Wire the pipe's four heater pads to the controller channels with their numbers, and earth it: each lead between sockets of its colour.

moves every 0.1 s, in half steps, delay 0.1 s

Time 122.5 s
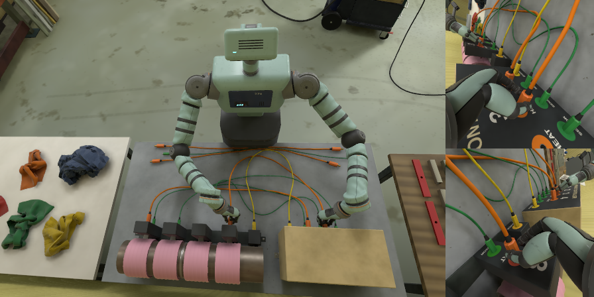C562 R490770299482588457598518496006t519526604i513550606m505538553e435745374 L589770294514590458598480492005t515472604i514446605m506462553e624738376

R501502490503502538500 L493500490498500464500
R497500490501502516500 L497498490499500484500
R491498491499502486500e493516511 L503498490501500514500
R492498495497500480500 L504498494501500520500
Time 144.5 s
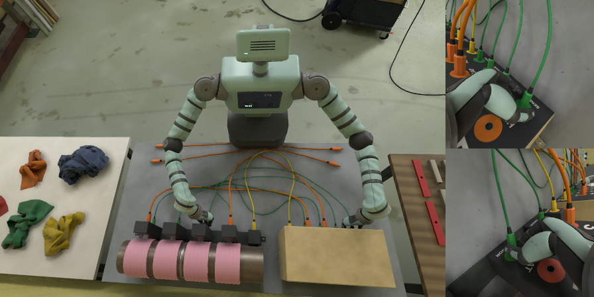C562 R460786298479586454596526505001t525531603i513551607m505538553e426745384 L621786290531584454592462492020t513483604i513438605m506464562e634742377

Rt499497500i500501499
Rt495490501i500509498m500499504
Rt492484502i500515498
Rt491487502i500513499m500499507
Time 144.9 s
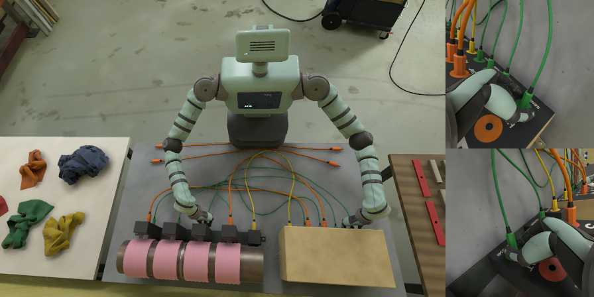C562 R460786298479586454596526505006t524527603i513554606m506537553e426745384 L620786290531584454592462492020t513483604i513438605m506464562e634742377

Rt493493501i500506500
R500496504t495506500i500497501m500500506
R503498512500504500500t496508500
R505500518500510500500t497507500
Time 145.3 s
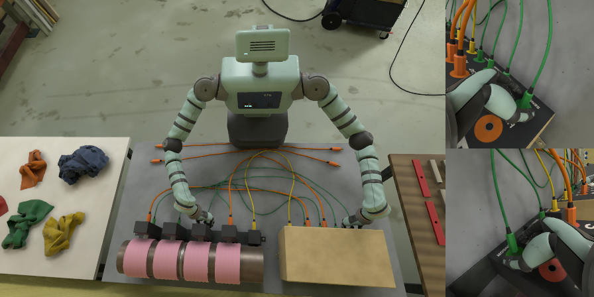C562 R460786298479586454596526505021t516516605i513565605m506536560e426745384 L620786290531584454592462492020t513483604i513438605m506464562e634742377

R505502520502512500500t499505500i500495500
R505502520502510500500t499504500i500494500
R505500514500510500500
R503498508500510498500t500504500i500494500
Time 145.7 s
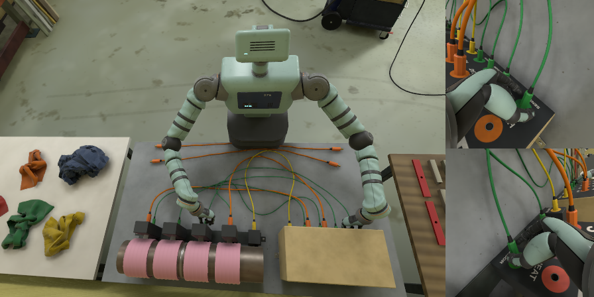C562 R461787302476586456596526498011t513524605i513559606m506536563e424746387 L620786290531584454592462492020t513483604i513438605m506464562e634742377

R500498506t500499500i500494500
Ri500494500
Ri500494500
Ri501494500
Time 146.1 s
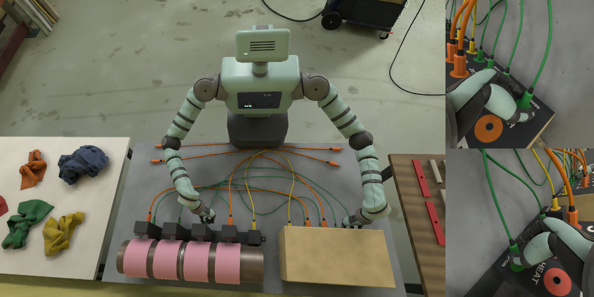C562 R461787303474587457596525494007t513525605i513552606m506536563e423747388 L620786290531584454592462492020t513483604i513438605m506464562e634742377

Ri501494500
Rt501506499i501494498m500500499
Rt501516495i502486494m500500498
Rt503525491i504480489m500500497
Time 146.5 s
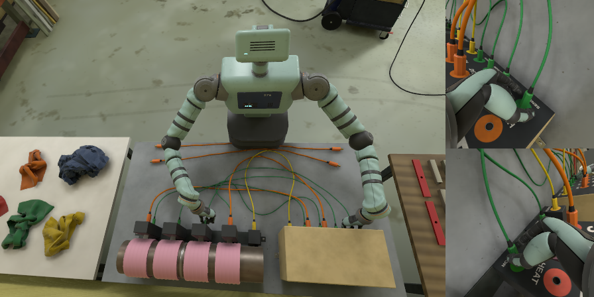C562 R461787303474587457597525494006t513523605i514547606m506536563e423747388 L620786290531584454592462492020t513483604i513438605m506464562e634742377

Rt503526490i505478489
R500496500500496500500t503528488i505476487m500500497
R496492494500488500500t503529487i505475486m500500497
R493490488500482506500
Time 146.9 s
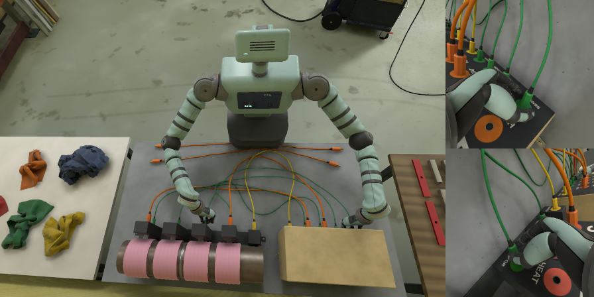C562 R461787303475587457597525495003t513526604i514546605m506536560e423747388 L620786290531584454592462492020t513483604i513438605m506464562e634742377

R497494488501488520500i505474485m500500497
R501498488502496524500
R497498490500500500500t499527488m500500497
R491496493498500474500
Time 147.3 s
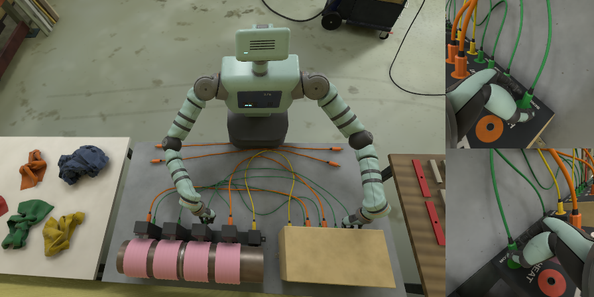C562 R461786302469584456593536503002t517527604i514547605m506537556e425744384 L620786290531583454592462492020t513483604i513438605m506464562e634742377

R487498493496500464500t496526489m500500498
R489498493496500472500
R495498492498500500500
R501500492502500526500t495524489m500501499
